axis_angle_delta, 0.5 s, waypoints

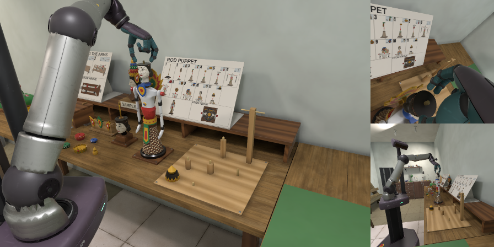R 188 549 416, -1 3 -100, 98 17 0, 46, tips 15 16 125, 24 76 126, 6 77 125, -10 40 66, -22 39 59. Base. Camera 446 -421 592, -10 90 -42, 99 9 -4

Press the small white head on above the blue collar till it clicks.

position: 0.0 0.0 0.0; gripper: 2.2; thumb: 0.0 1.2 0.0; index: 0.0 -1.2 0.0; middle: 0.0 -1.2 0.0; ring: 0.0 0.0 0.0; little: 0.0 0.0 0.0
